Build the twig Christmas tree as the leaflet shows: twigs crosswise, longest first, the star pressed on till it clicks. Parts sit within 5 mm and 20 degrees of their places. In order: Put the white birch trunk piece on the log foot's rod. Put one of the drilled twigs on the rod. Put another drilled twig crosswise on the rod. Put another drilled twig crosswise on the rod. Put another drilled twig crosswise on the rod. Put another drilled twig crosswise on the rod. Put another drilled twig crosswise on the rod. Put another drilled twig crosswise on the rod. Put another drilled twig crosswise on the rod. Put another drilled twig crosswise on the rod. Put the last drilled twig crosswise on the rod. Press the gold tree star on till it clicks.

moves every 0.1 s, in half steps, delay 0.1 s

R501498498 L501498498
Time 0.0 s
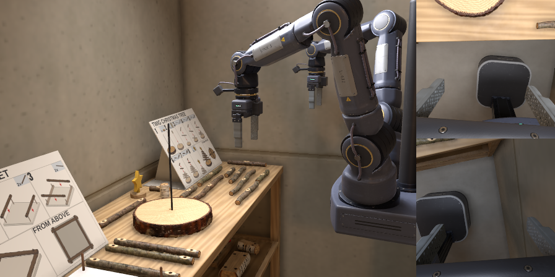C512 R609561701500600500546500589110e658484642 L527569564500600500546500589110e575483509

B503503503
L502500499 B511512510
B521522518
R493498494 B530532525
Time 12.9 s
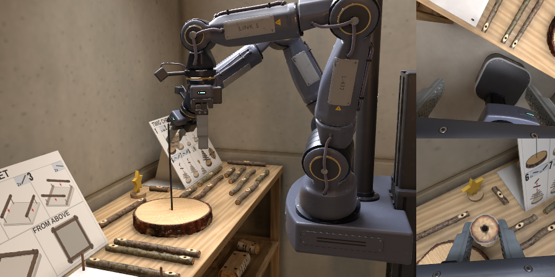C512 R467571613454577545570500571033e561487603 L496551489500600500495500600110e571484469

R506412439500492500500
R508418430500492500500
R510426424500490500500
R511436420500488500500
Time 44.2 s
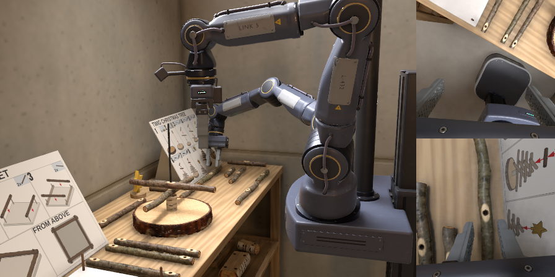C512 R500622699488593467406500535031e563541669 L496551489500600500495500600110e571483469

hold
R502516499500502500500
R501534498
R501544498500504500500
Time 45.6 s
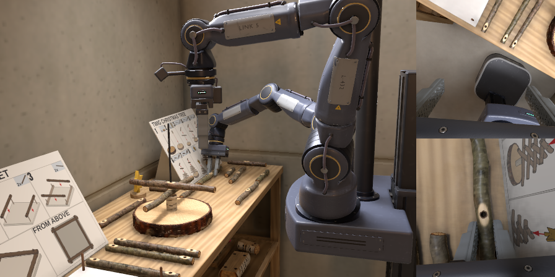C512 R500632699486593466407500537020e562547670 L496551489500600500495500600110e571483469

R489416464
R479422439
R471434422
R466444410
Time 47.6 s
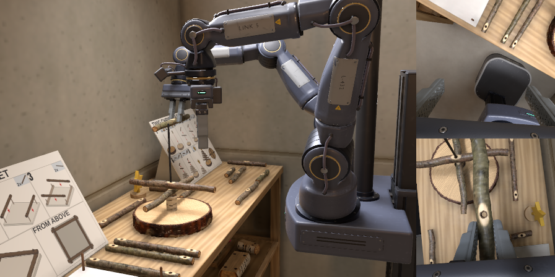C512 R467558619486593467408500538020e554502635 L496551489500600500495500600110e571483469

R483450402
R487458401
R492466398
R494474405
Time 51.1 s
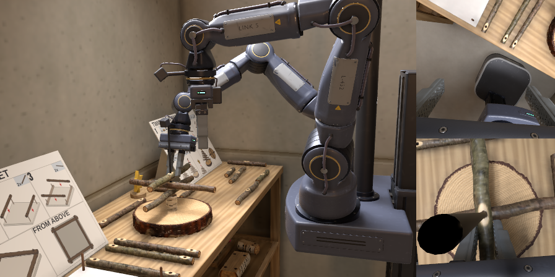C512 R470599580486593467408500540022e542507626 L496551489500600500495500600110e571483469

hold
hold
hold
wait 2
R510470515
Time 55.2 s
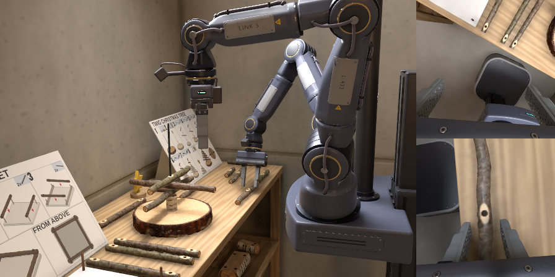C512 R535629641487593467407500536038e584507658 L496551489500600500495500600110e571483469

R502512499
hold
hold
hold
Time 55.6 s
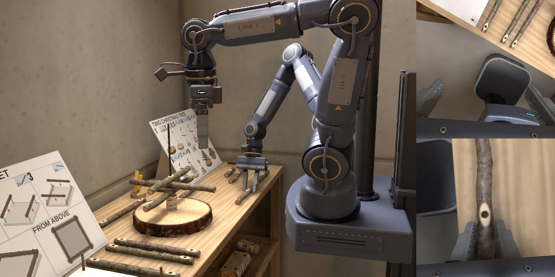C512 R535632641487593466407500536021e582510660 L496551489500600500495500600110e571483469

hold
hold
hold
R499466496
R494432490500504500500
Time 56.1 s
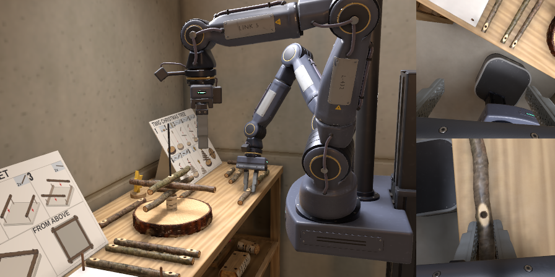C512 R535630641487593467407500536020e583508659 L496551489500600500495500600110e571483469

R483412471500512500500
R472414451500520500500
R459420437500526500500
R453428429498532501500
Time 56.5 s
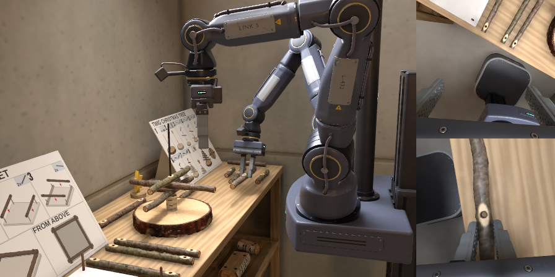C512 R529612632483594469413500549020e587495647 L496551489500600500495500600110e571483469

R452428431498536501500
R454426440500536500500
R454420448500538500500
R457422460498538501500
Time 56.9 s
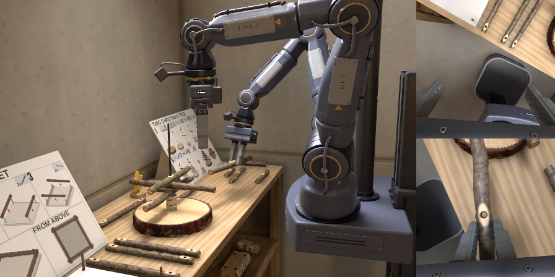C512 R518596619475594475429500570020e590488635 L496551489500600500495500600110e571483469

R459422466498540501500
R462422471500538500500
R463424476500538500500
R461426475499538502500
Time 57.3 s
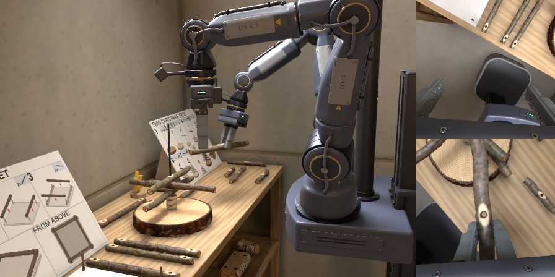C512 R510581613469593482449500586020e594485630 L496551489500600500495500600110e571483469

R458430472499538502500
R457434468500538500500
R454438461498540499500
R454444457500538500500
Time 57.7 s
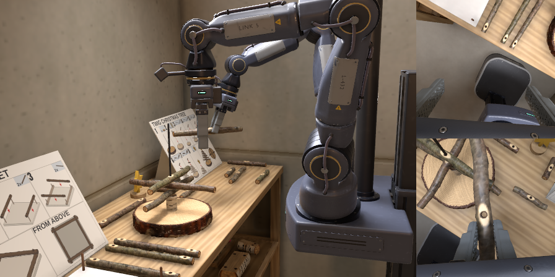C512 R501566606465593492476500597020e593483627 L496551489500600500495500600110e571483469

R452450454499538502500
R451452452499538502500
R448454447500540500500
R448458447500538500500
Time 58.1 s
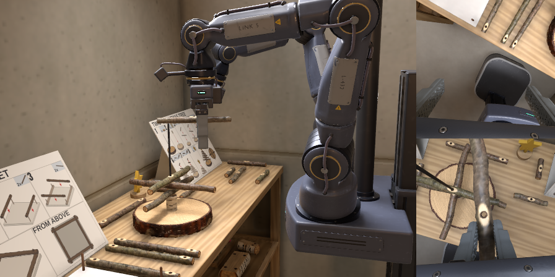C512 R488554595465593504509499600020e580484622 L496551489500600500495500600110e571483469

R448460445499538502500
R452464446499536502500
R459470452499530502500
R468478465499522502500
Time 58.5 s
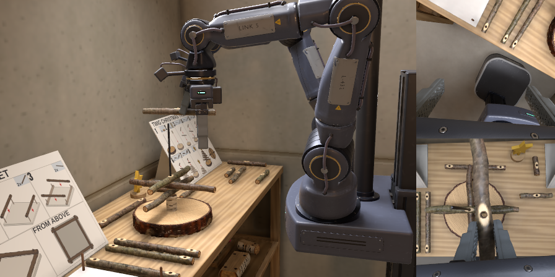C512 R477547583467593513534500594020e566486612 L496551489500600500495500600110e571483469

R484488483
R499496496500502500500
R504498501
hold
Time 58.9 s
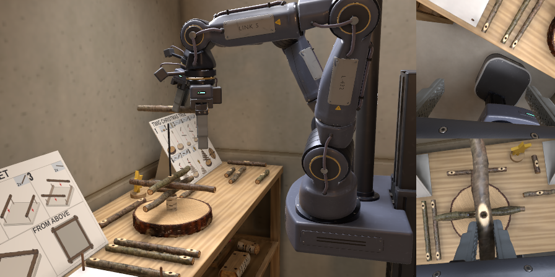C512 R475545581467593514539500592020e564487609 L496551489500600500495500600110e571483469

hold
hold
hold
R503498503
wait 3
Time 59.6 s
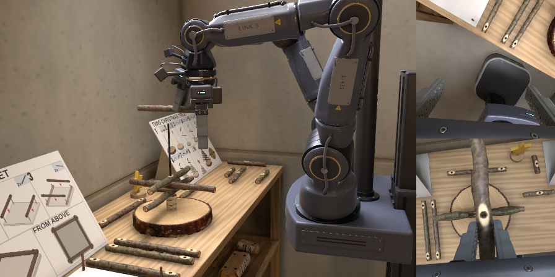C512 R475545581467593514539500592020e564486609 L496551489500600500495500600110e571483469

R494508482
R487518463
R486526465
R493528480
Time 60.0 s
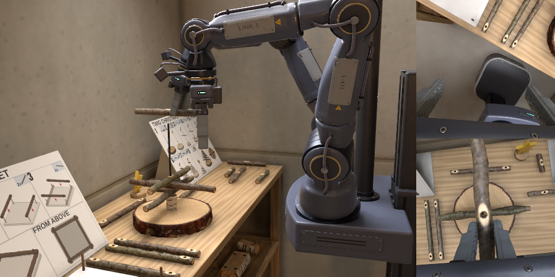C512 R473548576467593514539499592020e561487607 L496551489500600500495500600110e571483469

R500526492
R502526499
R503534503
R504548501
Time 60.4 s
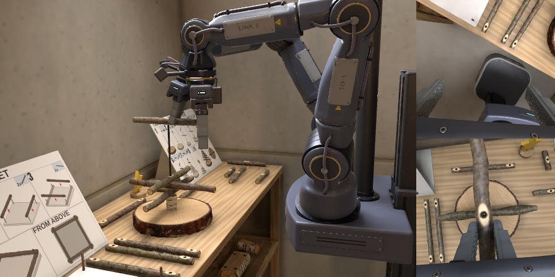C512 R472556574467593514539500592020e558489605 L496551489500600500495500600110e571483469

R504568501
R502586501
R502594501
R504594501
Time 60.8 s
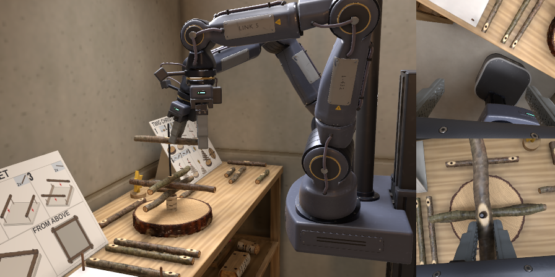C512 R472574574467593514539499592020e554491604 L496551489500600500495500600110e571483469

R504588501
R504578501
R502558501e474518497
R502538501499500502518
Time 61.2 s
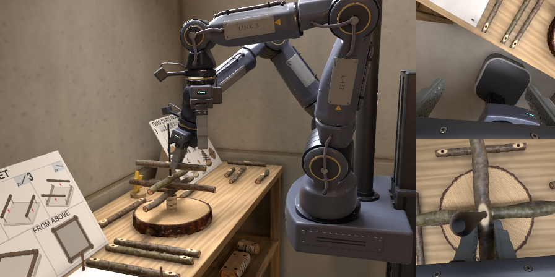C512 R472590574467593514539499592020e549494602 L496551489500600500495500600110e571483469

R503520503
R504506501500500500500
R502500501
hold
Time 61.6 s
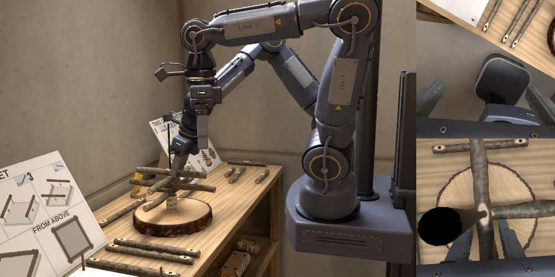C512 R472594574467593514539500592038e547496602 L496551489500600500495500600110e571483469

hold
hold
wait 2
R518470503
R532444511500496500500
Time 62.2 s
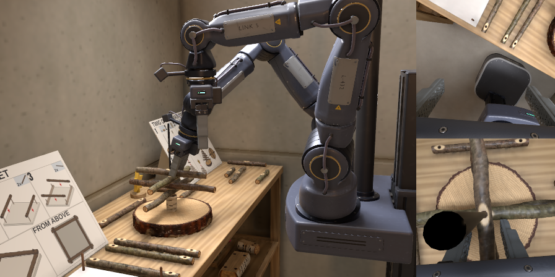C512 R473592574467593514539500592038e548495602 L496552489500600500495500600110e571483469

R545448541500484500500
R550470577500476500500
R550486598500472500500
R549492598500472500500
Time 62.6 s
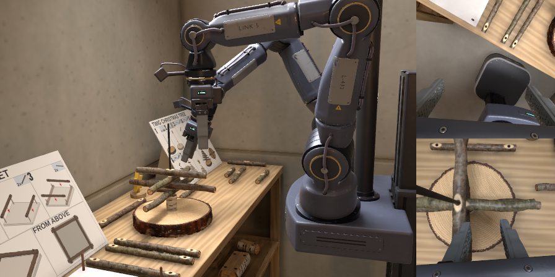C512 R483584588465593509524500597038e562488615 L496551489500600500495500600110e571483469

R550494600500472500500
R550496600500470500493
R548498600500468500500
R546502599500468500500
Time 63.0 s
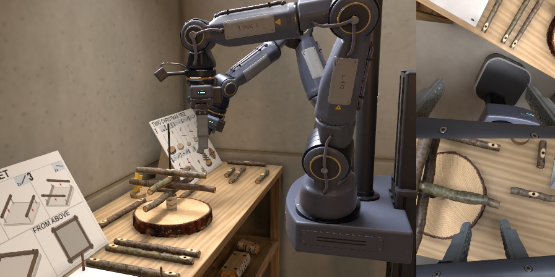C512 R493584610463593500502500600038e578487628 L496551489500600500495500600110e571483469

R544506601500468500500
R542512600500466500500
R541518602502464499500
R542524600502464499500
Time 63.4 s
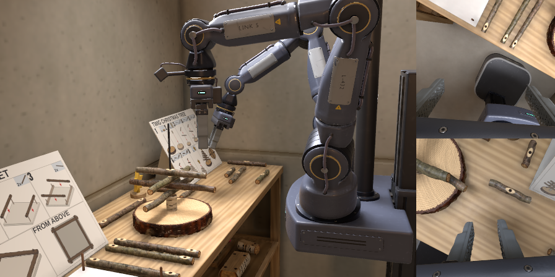C512 R502586632465593491477500597031e588488636 L496551489500600500495500600110e571483469

R538530597501462498500
R534534596501462498500
R534538596502462499500
R537538595502462501500
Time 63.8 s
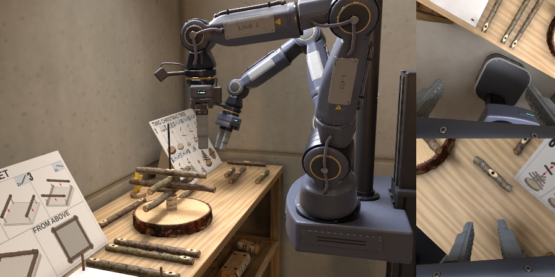C512 R509593651469593483454501589031e590492643 L496551489500600500495500600110e571483469

R539538595502462501500e507548558
R541538596502462501500
R540540598500464500500
R541540596500464500500
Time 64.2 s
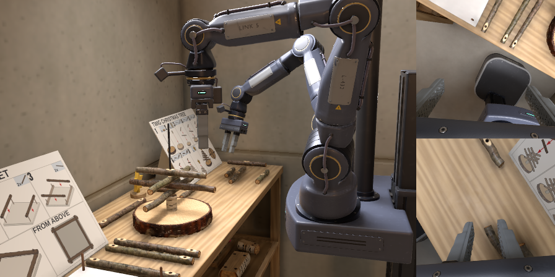C512 R518602674475593474428500570031e591506659 L496551489500600500495500600110e571483469

R542540592500464500500
R542542592502464501500
R538550584502466501500
R533558571500466500500
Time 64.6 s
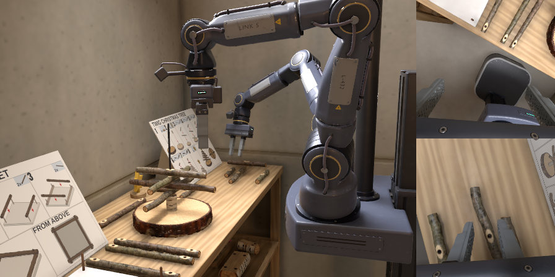C512 R526612694483593468412500548031e590520669 L496551489500600500495500600110e571483469

R523556545500472500500
R513550522502480501500
R505528505502490501500
hold
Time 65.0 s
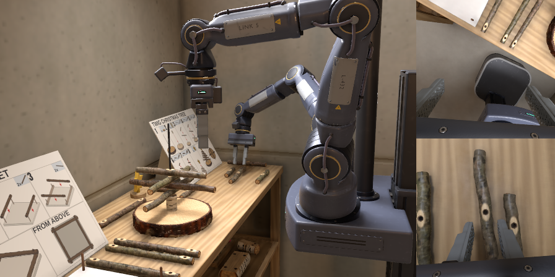C512 R529623701488593466406500534031e587531674 L496551489500600500495500600110e571483469

hold
hold
hold
hold
R501498496
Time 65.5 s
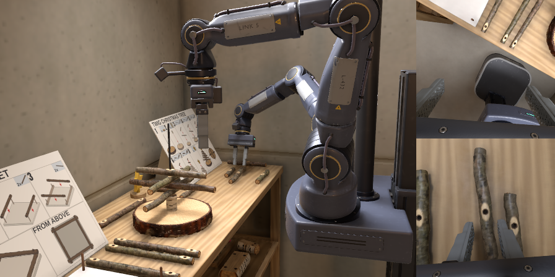C512 R529623701488593466406500534031e587531674 L496551489500600500495500600110e571483469

hold
hold
R501496498
hold
R501506498
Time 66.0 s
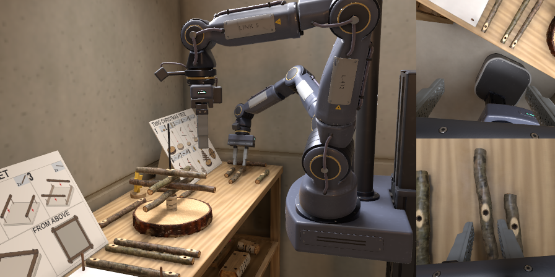C512 R529622701488593466406500534031e587531674 L496551489500600500495500600110e571483469

R501524498500498500500
R501538498
R499544496500498500500
R501534496502498501469
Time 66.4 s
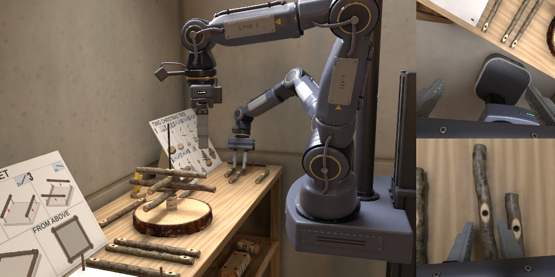C512 R529629701488593466406500533031e586535675 L496551489500600500495500600110e571483469

R501518498
R501504498
hold
hold
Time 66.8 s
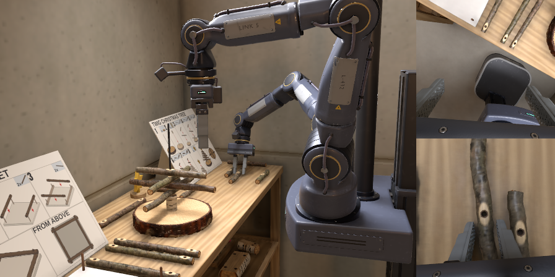C512 R529632700488593466405500532022e585536675 L496551489500600500495500600110e571483469

hold
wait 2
R501466496
R497432489
R489414470
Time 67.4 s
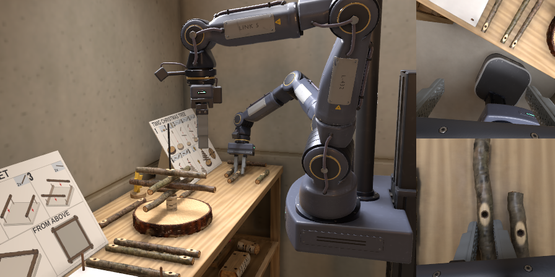C512 R529630700488593466405500532020e586535675 L496551489500600500495500600110e571483469

R482412450
R472416433
R469426423
R468432419
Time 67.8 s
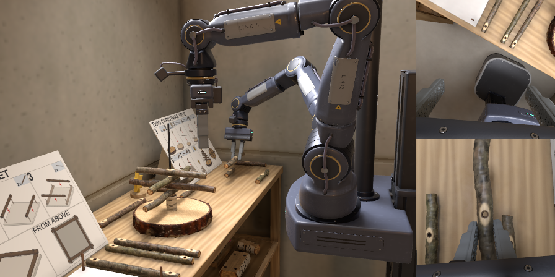C512 R525612691488594467405499533020e587520669 L496551489500600500495500600110e571483469

R468430417
R468432419
R466432418
R468432419
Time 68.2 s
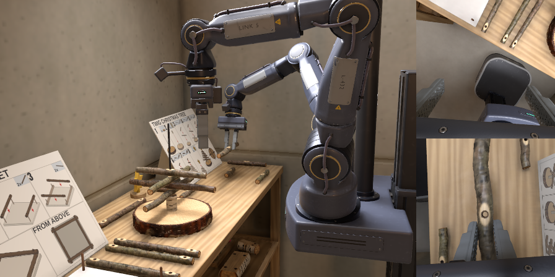C512 R517597673488594467405500532020e587508660 L496551489500600500495500600110e571483469

R468430419
R468430419
R468434419
R468432419
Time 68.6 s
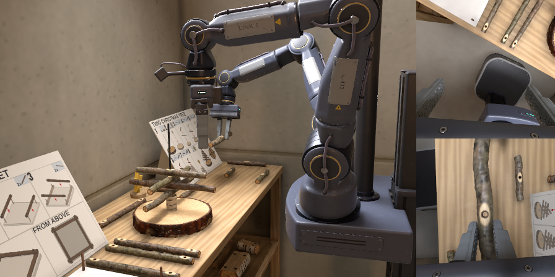C512 R509581654488594467405500532020e586499651 L496551489500600500495500600110e571483469

R468432419e493486480
R469434421e490490483
R467434421e484488481
R468436419
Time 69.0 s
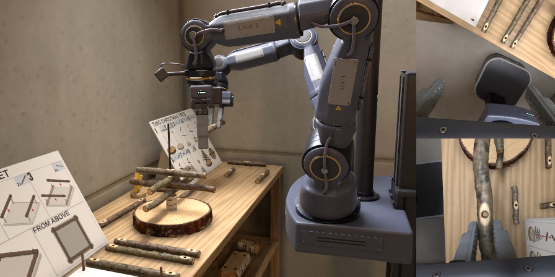C512 R502567636489594467405500532020e584495646 L496551489500600500495500600110e571483469

R466436417
R465442414
R465448412498498499500
R463454407
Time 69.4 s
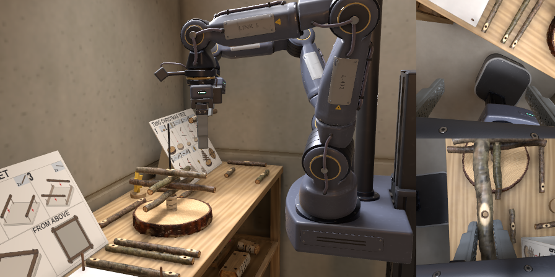C512 R494554618489594467405500532020e577494642 L496551489500600500495500600110e571483469

R463464407
R460470400
R461478405
R462484403
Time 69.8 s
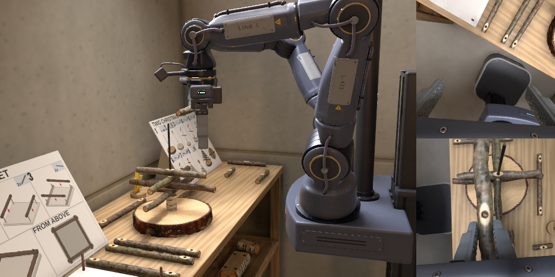C512 R486547600489594466405501532020e569495638 L496551489500600500495500600110e571483469

R463492412
R471496428
R480500449
R493500473
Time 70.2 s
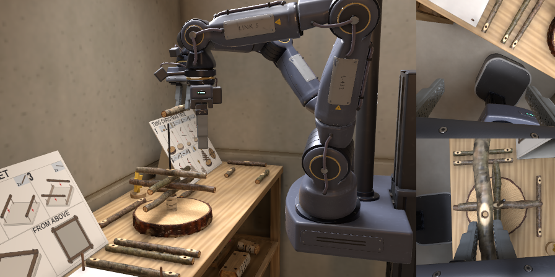C512 R478545579489594466405501532020e556497629 L496551489500600500495500600110e571483469

hold
hold
R501498502
hold
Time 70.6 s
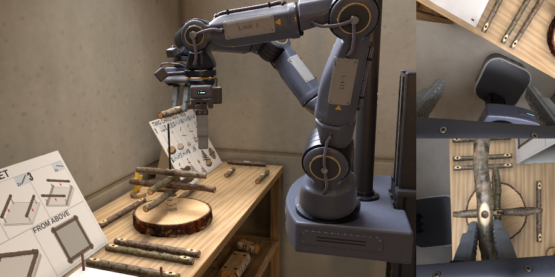C512 R477545577489593466405500532020e555497628 L496551489500600500495500600110e571483469

R499500502
R481508507
R463518513
R466528512
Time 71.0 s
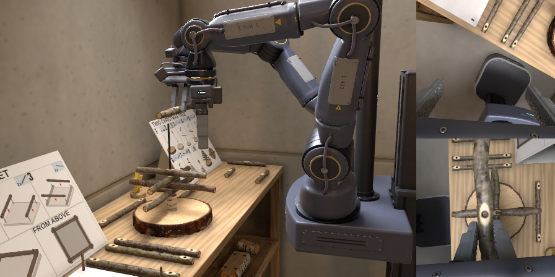C512 R475546578489593466405500532020e553498628 L496551489500600500495500600110e571483469

R481532507
R495530503
R501528502
R502546501
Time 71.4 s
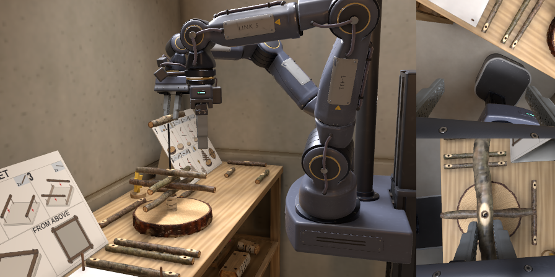C512 R470553579489593466405500531020e549502628 L496551489500600500495500600110e571483469

R502570499
R502588499
R502600499e484528521
R502598499
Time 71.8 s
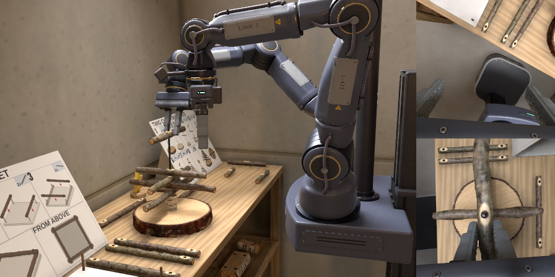C512 R470567580489593466405500532020e548504630 L496551489500600500495500600110e571483469

R502586499
R502564499
R502540499499500502518
R502520499
